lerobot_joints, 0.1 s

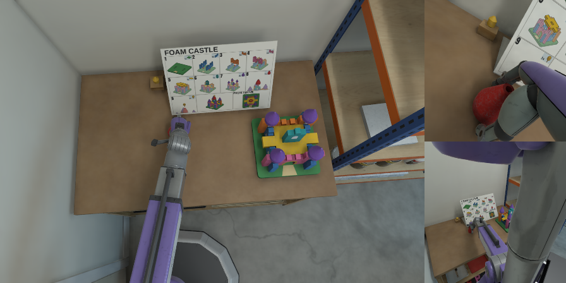R joints 33 75 81 16 -39 -9, 626 -306 837, 8 15 -98, 87 -49 0, 69, tips 15 6 122, 24 90 123, 6 90 123, -8 32 78, -18 32 70. Torso joints 680. Base. Camera 212 -282 2004, 25 -12 -96, -44 -90 0
{"j1.pos": 33.0, "j2.pos": 74.8, "j3.pos": 81.4, "j4.pos": 16.1, "j5.pos": -39.1, "j6.pos": -9.4, "grip.pos": 75, "thumb_x.pos": 15.2, "thumb_y.pos": 5.6, "thumb_z.pos": 122.4, "index_x.pos": 23.8, "index_y.pos": 89.8, "index_z.pos": 122.8, "middle_x.pos": 6.2, "middle_y.pos": 90.1, "middle_z.pos": 123.4, "ring_x.pos": -8.2, "ring_y.pos": 31.7, "ring_z.pos": 78.3, "little_x.pos": -18.3, "little_y.pos": 32.2, "little_z.pos": 70.3, "t1.pos": 679.7, "forward.pos": 0.0, "left.pos": 0.0, "turn_left.pos": 0.0}

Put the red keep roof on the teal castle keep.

{"j1.pos": 32.9, "j2.pos": 74.8, "j3.pos": 80.9, "j4.pos": 16.0, "j5.pos": -39.1, "j6.pos": -9.3, "grip.pos": 72, "thumb_x.pos": 15.2, "thumb_y.pos": 8.6, "thumb_z.pos": 121.4, "index_x.pos": 23.8, "index_y.pos": 89.6, "index_z.pos": 123.1, "middle_x.pos": 6.2, "middle_y.pos": 89.1, "middle_z.pos": 122.4, "ring_x.pos": -8.2, "ring_y.pos": 31.7, "ring_z.pos": 78.1, "little_x.pos": -18.0, "little_y.pos": 32.8, "little_z.pos": 70.3, "t1.pos": 679.7, "forward.pos": 0.1, "left.pos": 0.2, "turn_left.pos": 0.0}
